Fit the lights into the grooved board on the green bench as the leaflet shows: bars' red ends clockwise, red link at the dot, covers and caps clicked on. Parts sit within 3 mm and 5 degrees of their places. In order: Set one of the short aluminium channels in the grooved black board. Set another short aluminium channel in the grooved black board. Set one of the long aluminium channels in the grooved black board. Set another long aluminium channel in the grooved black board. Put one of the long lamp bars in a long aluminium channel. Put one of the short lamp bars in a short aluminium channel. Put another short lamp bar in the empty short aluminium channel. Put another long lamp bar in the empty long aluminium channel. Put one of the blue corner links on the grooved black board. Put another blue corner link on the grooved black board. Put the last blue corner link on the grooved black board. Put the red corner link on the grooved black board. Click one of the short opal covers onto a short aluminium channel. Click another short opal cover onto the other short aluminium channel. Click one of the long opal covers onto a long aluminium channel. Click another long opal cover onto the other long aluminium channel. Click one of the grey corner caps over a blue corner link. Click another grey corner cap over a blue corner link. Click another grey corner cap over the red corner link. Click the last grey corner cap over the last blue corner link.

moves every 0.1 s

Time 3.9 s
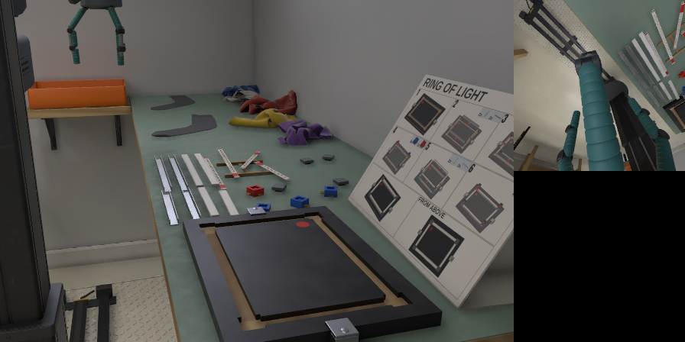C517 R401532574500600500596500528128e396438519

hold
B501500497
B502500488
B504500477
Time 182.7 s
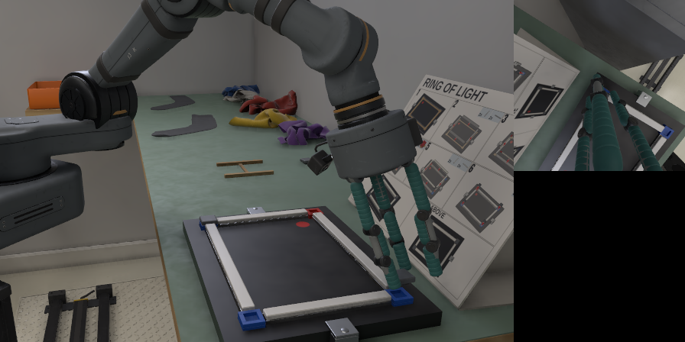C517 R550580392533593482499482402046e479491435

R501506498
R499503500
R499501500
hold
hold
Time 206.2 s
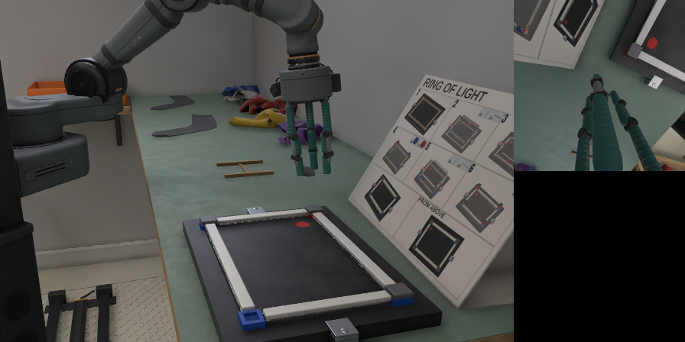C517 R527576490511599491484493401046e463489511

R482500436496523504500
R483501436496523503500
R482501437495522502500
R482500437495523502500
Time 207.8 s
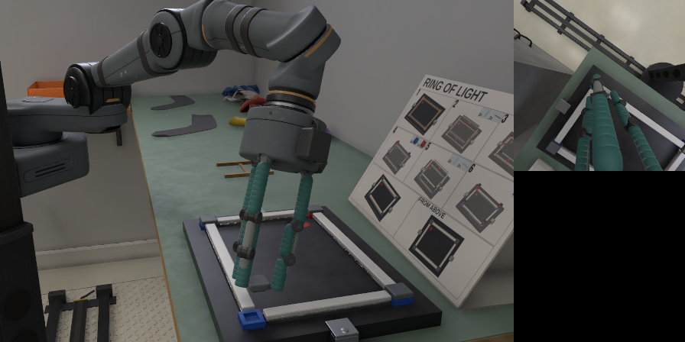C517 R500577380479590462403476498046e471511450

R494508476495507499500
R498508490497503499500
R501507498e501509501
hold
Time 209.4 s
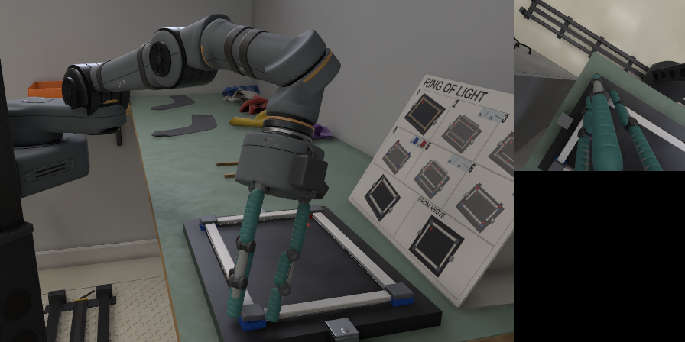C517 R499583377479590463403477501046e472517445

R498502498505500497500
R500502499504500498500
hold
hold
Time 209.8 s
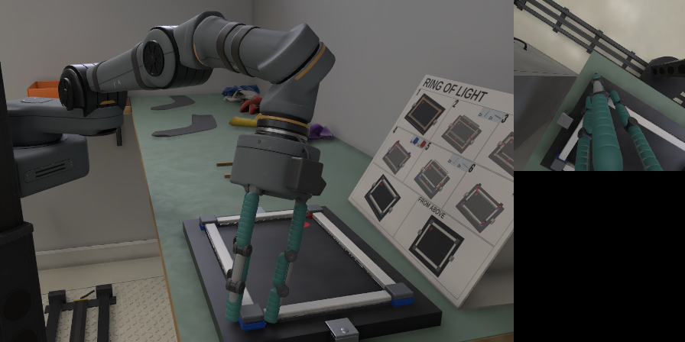C517 R498584376480592467402479500046e470517442

hold
R500505499
R500508499
R500508499
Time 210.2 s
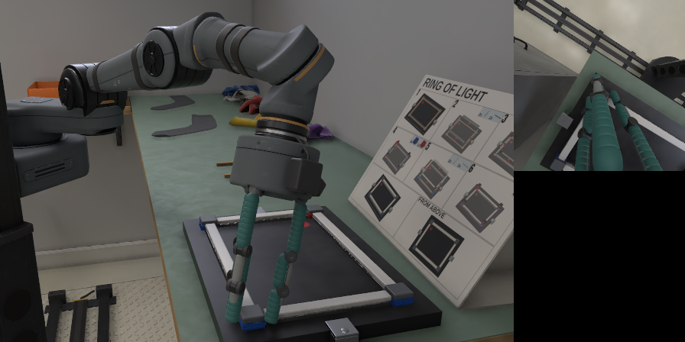C517 R498584376481592467402480500046e471517442

hold
hold
R499504499
R499501499500500500510
R499500499500500500507
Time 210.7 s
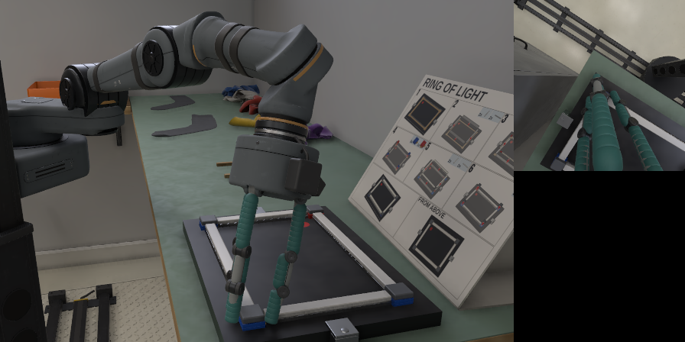C517 R498584376481593467402480500049e470517442

hold
R500499500
hold
hold
hold
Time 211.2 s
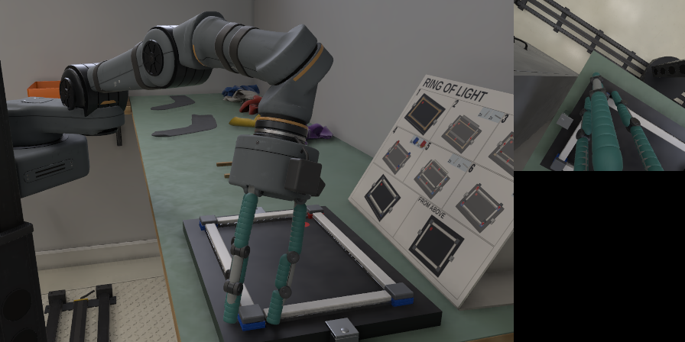C517 R498584376481592467402480500053e470517442

R500490500
R500479501500500500527
R497468503
R494462506
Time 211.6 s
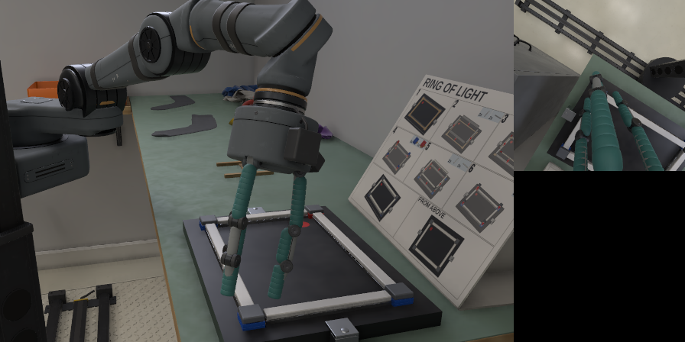C517 R497573377481592467402480500061e469512442

R490461510
R488466514
R488473515
R489480513
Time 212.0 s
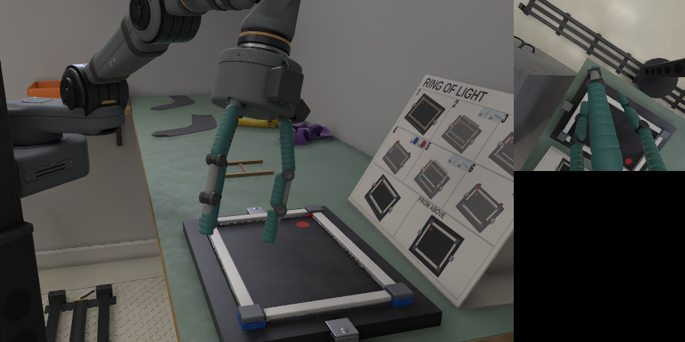C517 R493560382482592467402481500080e465501447

R493490507
R497497502
hold
hold
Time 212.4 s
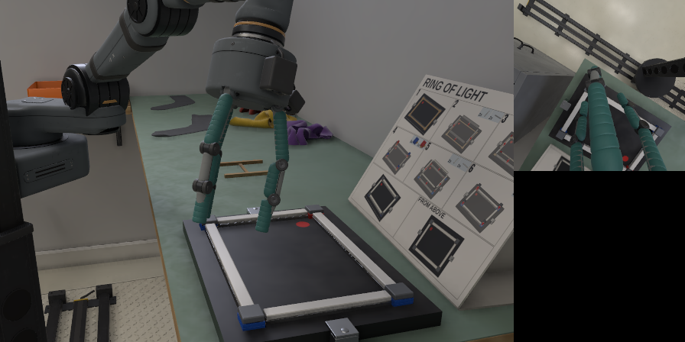C517 R491558383481592467402480500080e464498449

hold
hold
hold
hold
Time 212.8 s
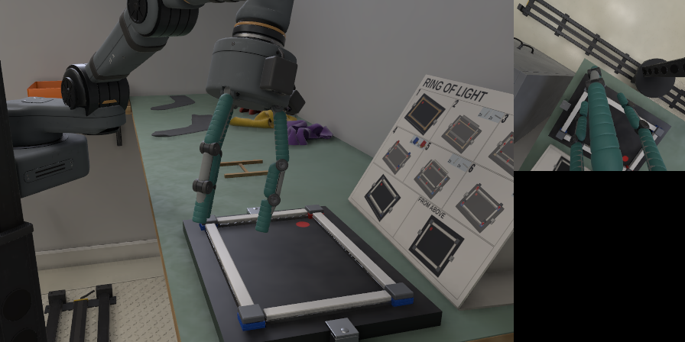C517 R491558383481592467402480500080e464498449

hold
hold
hold
hold
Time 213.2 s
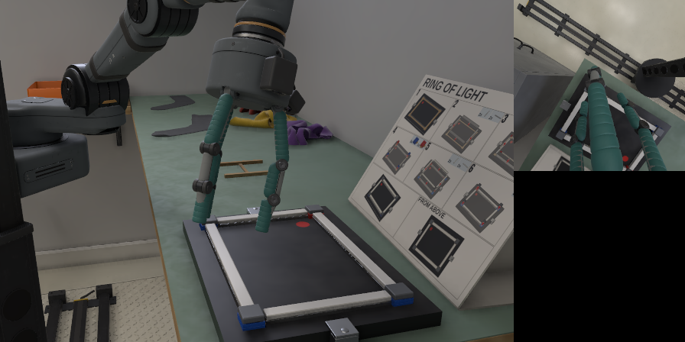C517 R491558383481592467402480500080e464498449

done
